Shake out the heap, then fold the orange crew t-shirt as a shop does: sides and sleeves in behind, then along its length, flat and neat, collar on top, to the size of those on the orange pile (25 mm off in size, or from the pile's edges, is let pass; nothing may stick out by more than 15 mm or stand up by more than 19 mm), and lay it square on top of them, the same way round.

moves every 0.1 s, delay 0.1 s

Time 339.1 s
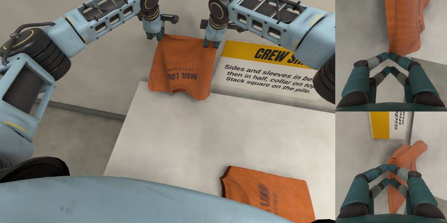C561 R544597383510586549483550415000t519487630i519501630m481505630r481488631e578541289 L491597394510587549482550415000t519502630i519488630m481493632r481504632e432556313 E512560

R496526476 L496526477
R495524473 L494525473
R495524471 L494523471
R495523471e512505496 L494523471
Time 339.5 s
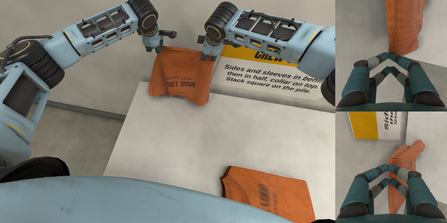C561 R543606376510586550483551416000t519487630i519501630m481505630r481488631e583544288 L490606387510587549482550415000t519502630i519488630m481493632r481504632e426561310 E512560

R495523471e511504496 L495523471500500500500
R495522471e510504496 L495523472
R495522471e508506497 L495522472
R495522471e507506497 L495522471
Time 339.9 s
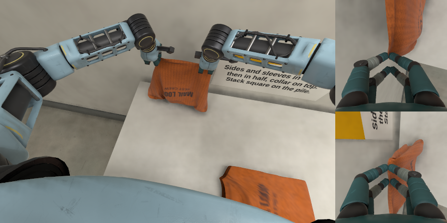C561 R541614367510586550483551416000t519487630i519501630m481505630r481488631e587546287 L488614378510587549483550415000t519502630i519488630m481493632r481504632e420565307 E512560

R495522471 L494522471e485507491
R494522471 L494522472
R495523472 L494523472
R495524472 L495523472
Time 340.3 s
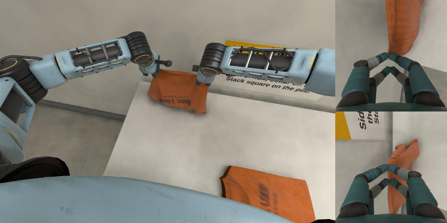C561 R539621358510586550483551416000t519487630i519501630m481505630r481488631e590547286 L486621369510587549483550415000t519502630i519488630m481493632r481504632e414567304 E512560

R495523473 L495523472
R495523473 L495523473
R495524473 L495524473
R495523473 L495523474
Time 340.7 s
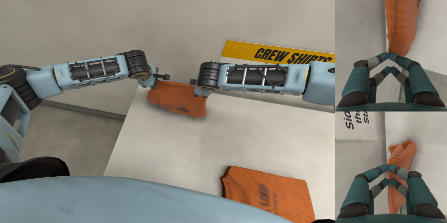C561 R538629349510586549482550415000t519487630i519501630m481505630r481488631e592550285 L484629360510587549483550415000t519502630i519488630m481493632r481504632e411570301 E512560

R496521476 L496521477
R497516481 L497516482
L498509489
R499504494
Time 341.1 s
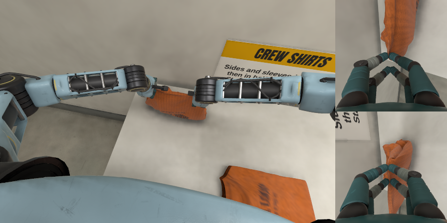C561 R536636342510586549482550415000t519487630i519501630m481505630r481488631e592554284 L483636353510587549483550415000t519502630i519488630m481493632r481504632e408573298 E512560

L500501497
hold
hold
hold
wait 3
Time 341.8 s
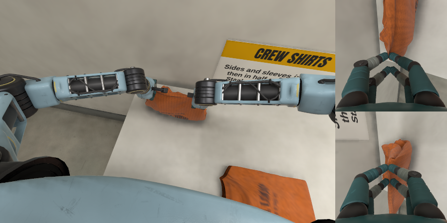C561 R536637341510587549482550415000t519487630i519501630m481505630r481488631e592555284 L483637352510587549483550415000t519502630i519488630m481493632r481504632e408573297 E512560

hold
R500504495499500500500 L500503495
R499508490498500501500 L499507490499500500500
R498515483497500501500 L497514483497500500500
R497519478497500501500 L496520478496500501500
R496523475496500501500 L495523475496500501500
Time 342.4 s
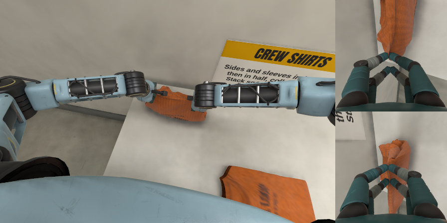C561 R535640338510588547482548414000t519487630i519501630m481505630r481488631e592556284 L482640349510588547483548414000t519502630i519488630m481493632r481504632e407574296 E512560

R495524474495500501500 L495524474496500501500e498505495
R495525474495499501500 L495524474495500501500
R495525474495499501500 L495525474495500501500
R495526474495500501500 L496525475495500501500
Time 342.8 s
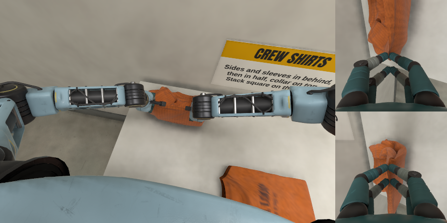C561 R534648330509590542482543412000t519487630i519501630m481505630r481488631e592560284 L480648341509590543482544412000t519502630i519488630m481493632r481504632e406576294 E512560

R495525475495500501500 L496525475495500501500
R495525475495500502500 L496525475495500501500
R495525475495500502500 L495525475495500501500
R496526475495500501500 L495526475495500501500
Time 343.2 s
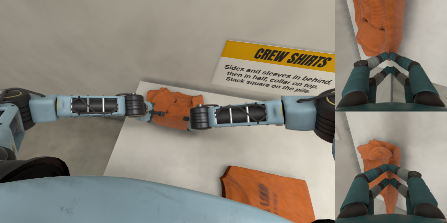C561 R532657322507592537482538409000t519487630i519501630m481505630r481488631e591565283 L479657333508592538482538410000t519502630i519487630m481493632r481504632e406579292 E512560

R496526475495500501500e493513499 L495526475495500501500
R496526475496500501500 L496526475495500501500
R496526475495500501500 L495526475495500501500
R495526476495500502500 L495526476494500501500
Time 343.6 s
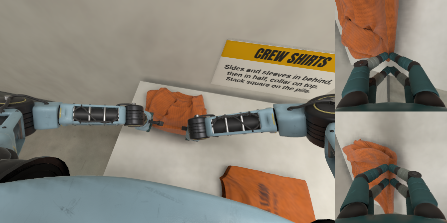C561 R531666314506594532481533407000t519487630i519501630m481505630r481488631e589570282 L477666325507594532481533407000t519502630i519487630m481493632r481504632e406582290 E512560

R495526476494500502500 L495526475494500501500e504507497
R496526476493500502500 L496526476493500501500
R496526476493500501500r500518491 L496526476493500502500
R496526475493500501500 L496526476493501502500
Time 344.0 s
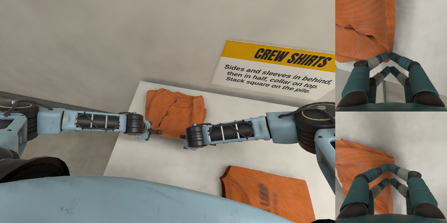C561 R529675306505597525481526405000t519487630i519501630m481505630r481488631e587575281 L476675317505597526481526405000t519502630i519487630m481493632r481504632e407585289 E512560

R495525476494500501500 L495525476494501501500
R496521479495500502500 L496521479495500501500
R497516482496500501500 L497516482496500501500
R499509489 L498509489
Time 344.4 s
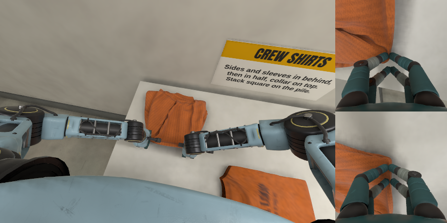C561 R528683299504598519480519404000t519487630i519501630m481505630r481488630e584581279 L474683310504598519480519404000t519502630i519487630m481493632r481504632e408588287 E512560

L499504494
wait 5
R500500500
hold
hold
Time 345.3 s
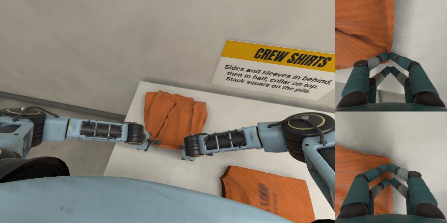C561 R527685297504598517480518404000t519487630i519501630m481505630r481488630e584582278 L474685308504598517480518404000t519502630i519487630m481493632r481504632e409589286 E512560

hold
hold
R501492501499500501500 L501492502499500500500
R502482505 L502483505
R503469510498500501500 L503470511498500500500
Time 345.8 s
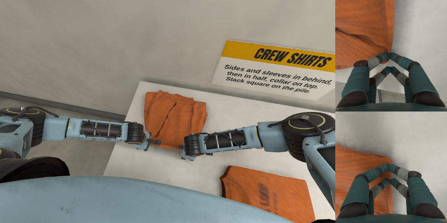C561 R527684298503599517480517404000t519487630i519501630m481505630r481488630e584582278 L474683309504598517480517404000t519502630i519487630m481493632r481504632e409589287 E512560

R503460513 L503461514498500500500
R504454516497500500500 L504455516497500501500e494480513
R503452516497500500500 L504452517497499501500
R504451517497500500500 L504451517497500501500
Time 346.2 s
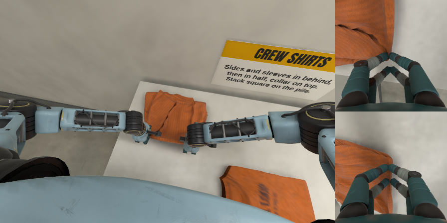C561 R528671302502599515480515403000t519487630i519501630m481505630r481488630e588575280 L475671313504599514480515403000t519502630i519487630m481493632r481504632e406584289 E512560

R504451517497500501500 L504451517497500501500
R504451517e510469505 L504451517497500501500
R504451517497500500500 L504451517
R504450516497500500500 L504450516498500501500
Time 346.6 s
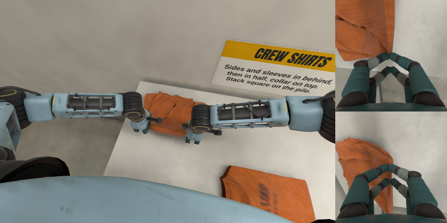C561 R529654308502599512480512403000t519487630i519501630m481505631r481488630e592565282 L476655319503599511480512403000t519502630i519487630m481493632r481504632e404577292 E512560

R503450514497500500500 L504450514498500501500
R503450511 L503450511498500501500e501481510
R503450508 L502450509498500501500e499480509
R502449507499500500500 L502449507
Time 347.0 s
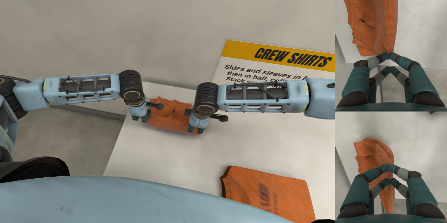C561 R530638313501600509480509402000t519487630i519501630m481505631r481488630e595555282 L477638324502600509480509402000t519502630i519487630m481493632r481504632e404572295 E512560

R502449506 L502449505
R501449505 L502449505
R502449504 L502449504
R501449504 L501448504
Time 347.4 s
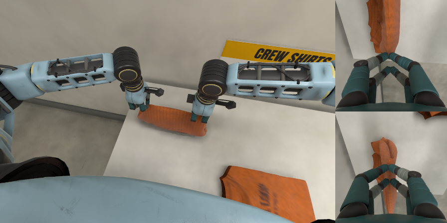C561 R531621315501600509480509402000t519487630i519501630m481505631r481488630e598547282 L477621326502600509480509402000t519502630i519487630m481493632r481504632e404566297 E512560

R501448503e502476497 L501448503
R501448502e500474497 L501447502
R501448501 L501449501
R501456500 L501456500
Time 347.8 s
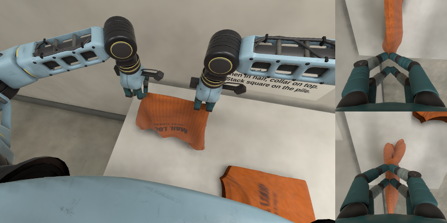C561 R531604317501600509480509402000t519488630i519501630m481505631r481488630e599540280 L478604328502600509480509402000t519502630i519487630m481493632r481504632e404560300 E512560

R501465500 L501465500
R500479500 L501478500
R500489499
R500496499
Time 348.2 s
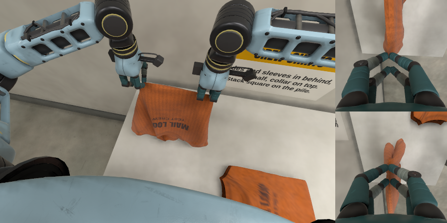C561 R531593317501600508480509402000t519488630i519501630m481505631r481488630e599534279 L478593328502600508480509402000t519502630i519487630m481493632r481504632e406556302 E512560

hold
L500499498
hold
hold
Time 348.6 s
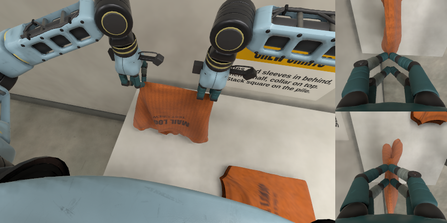C561 R531593317501600508480508402000t519488630i519501630m481505631r481488630e599534279 L478593328502600508480508402000t519502630i519487630m481493632r481504632e406556302 E512560

hold
hold
hold
hold
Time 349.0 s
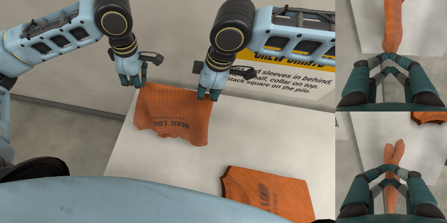C561 R531593317501600508480508402000t519488630i519501630m481505631r481488630e599534279 L478593328502600508480508402000t519502630i519487630m481493632r481504632e406556302 E512560

hold
hold
hold
hold
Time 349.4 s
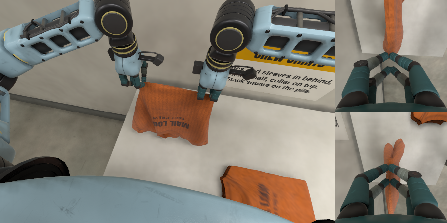C561 R531593317501600508480508402000t519488630i519501630m481505631r481488630e599534279 L478593328502600508480508402000t519502630i519487630m481493632r481504632e406556302 E512560

hold
hold
hold
B497500500
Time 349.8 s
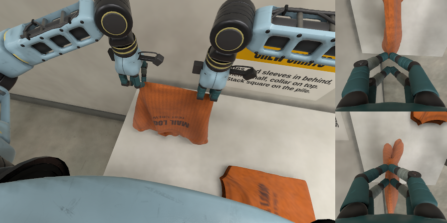C561 R531593317501600508480508402000t519488630i519501630m481505631r481488630e599534279 L478593328502600508480508402000t519502630i519487630m481493632r481504632e406556302 E512560

B491500500
B483500500
B475500499
B467500499
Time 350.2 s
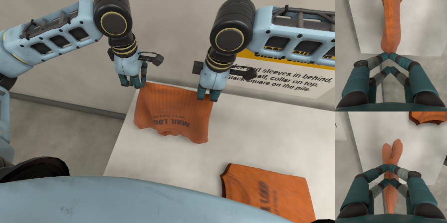C561 R531593316501600508480508402000t519488630i519501630m481505631r481488630e599534279 L477593327502600508480508402000t519502630i519487630m481493632r481504632e406556301 E512560

B459500499
B452500499
B446500499
B441500499
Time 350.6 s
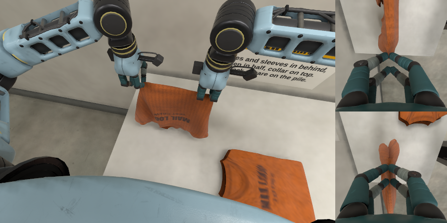C561 R531593317501600508480508402000t519488630i519501630m481505631r481488630e600534281 L477593328502600508480508402000t519502630i519487630m481493632r481504632e406556304 E512560

B437500499
B433500499
B429500499
B427500499
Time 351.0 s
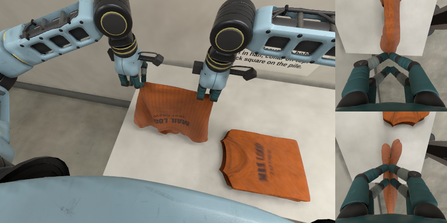C561 R531593317501600508480508402000t519488630i519501630m481505631r481489630e600534282 L478593328502600508480508402000t519502630i519487630m481493632r481504632e406556305 E512560

B426500498
B427500498
B427500499
B429500499
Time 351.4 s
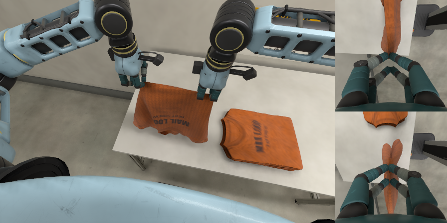C561 R531593317502600508480509402000t519488630i519501630m481505631r481489630e600534283 L478593328502600508480508402000t519502630i519487630m481493632r481504632e407556306 E512560

B432500499
B436500499
B440500499
B446500499
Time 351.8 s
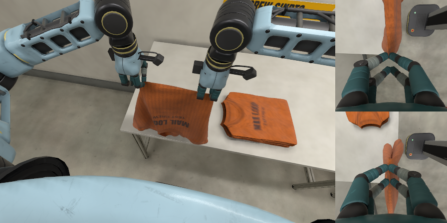C561 R531593318502600508480509402000t519488630i519501630m481505631r481489630e600534283 L478593329502600508480508402000t519502630i519487630m481493632r481504632e407556306 E512560

B452499499
B459499499
B466500499
B474501499
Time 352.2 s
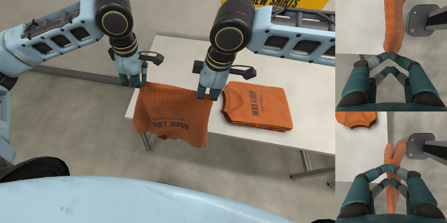C561 R531593318502600508480509402000t519489630i519499629m481505631r481489630e600534282 L478593329502600508480509402000t519502630i519487630m481493632r481504632e406556305 E512560

Rt500498502i500503502m500501501r500498501 B482500500
Rt500502502i500501502 B508500500
Rt500503501
Rt500506500m500501500
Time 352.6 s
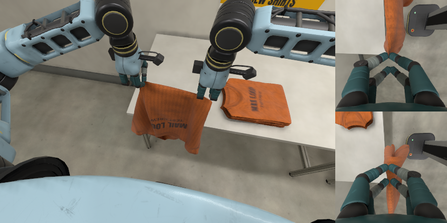C560 R531592319502600510480510403000t519488632i519502631m481506631r481487631e600534282 L478592330502600509480510402000t519502630i519487630m481493632r481504632e407557305 E512560

Rt500507499
Rt500507499
Rt500504498i500499498m500497499r500503499
Rt500508496i500490494m500489496r500511496
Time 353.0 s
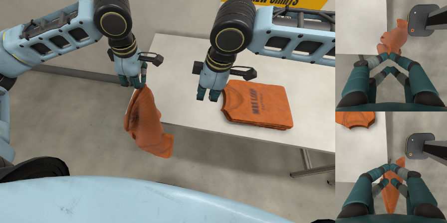C561 R531593316501600508480508402000t519492632i519504633m481506631r481487631e599533278 L477593327502600508480508402000t519502630i519487630m481493632r481504632e405556300 E512560

Rt500512493i500483489m500483491r500518492
Rt500514493i500480488m500482490r500518491
hold
hold
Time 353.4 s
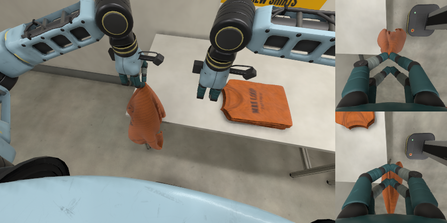C561 R531593318501600508480508402000t519493631i519504631m481502630r481491630e599534279 L478593329502600508480508402000t519502630i519487630m481493632r481504632e406556302 E512560

hold
hold
hold
hold
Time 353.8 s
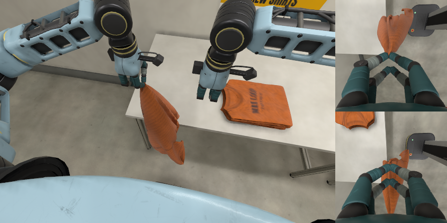C561 R531593317502600509480509402000t519493631i519504631m481502630r481491630e599534280 L478593328502600508480509402000t519502630i519487630m481493632r481504632e406556302 E512560

hold
hold
hold
hold
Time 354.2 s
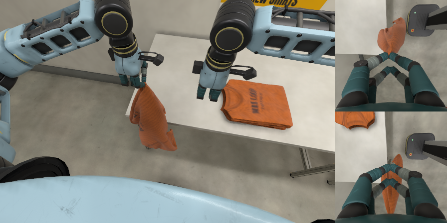C561 R531593317501600508480508402000t519493631i519504631m481502630r481491630e599534279 L478593328502600508480508402000t519502630i519487630m481493632r481504632e406556301 E512560

hold
hold
hold
hold
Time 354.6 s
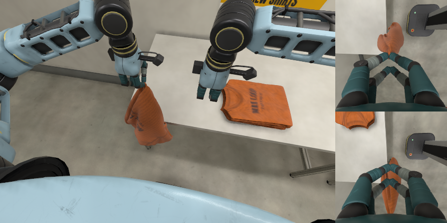C561 R531593317501600508480508402000t519493631i519504631m481502630r481491630e599534279 L478593328502600508480508402000t519502630i519487630m481493632r481504632e406556302 E512560

hold
hold
hold
L500499498
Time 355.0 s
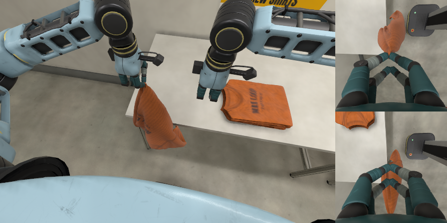C561 R531593317501600508480508402000t519493631i519504631m481502630r481491630e599534279 L478593328502600508480508402000t519502630i519487630m481493632r481504632e406556302 E512560

hold
hold
hold
hold
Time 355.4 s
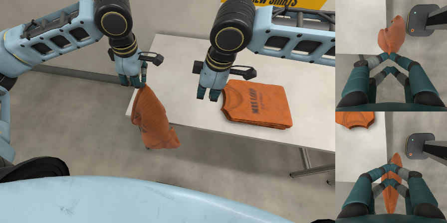C561 R531593317501600508480508402000t519493631i519504631m481502630r481491630e599534279 L478593328502600508480508402000t519502630i519487630m481493632r481504632e406556302 E512560

hold
hold
hold
hold
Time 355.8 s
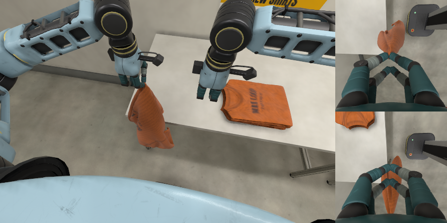C561 R531593317501600508480508402000t519493631i519504631m481502630r481491630e599534279 L478593328502600508480508402000t519502630i519487630m481493632r481504632e406556302 E512560

hold
hold
hold
hold
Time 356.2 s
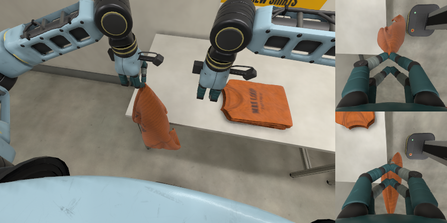C561 R531593317501600508480508402000t519493631i519504631m481502630r481491630e599534279 L478593328502600508480508402000t519502630i519487630m481493632r481504632e406556302 E512560

hold
hold
hold
hold
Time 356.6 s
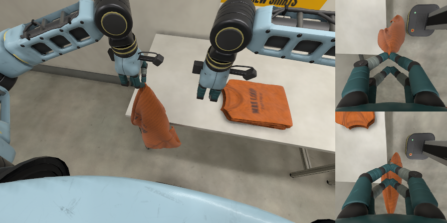C561 R531593317501600508480508402000t519493631i519504631m481502630r481491630e599534279 L478593328502600508480508402000t519502630i519487630m481493632r481504632e406556302 E512560

hold
hold
hold
hold
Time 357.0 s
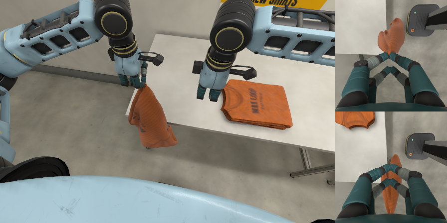C561 R531593317501600508480508402000t519493631i519504631m481502630r481491630e599534279 L478593328502600508480508402000t519502630i519487630m481493632r481504632e406556302 E512560

hold
hold
hold
hold
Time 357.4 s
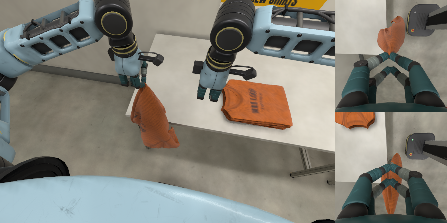C561 R531593317501600508480508402000t519493631i519504631m481502630r481491630e599534279 L478593328502600508480508402000t519502630i519487630m481493632r481504632e406556302 E512560

hold
hold
hold
hold
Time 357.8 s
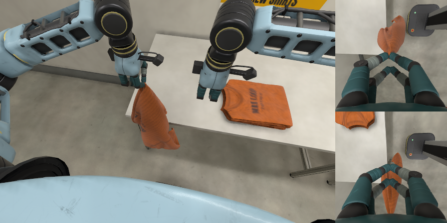C561 R531593317501600508480508402000t519493631i519504631m481502630r481491630e599534279 L478593328502600508480508402000t519502630i519487630m481493632r481504632e406556302 E512560

hold
hold
hold
hold
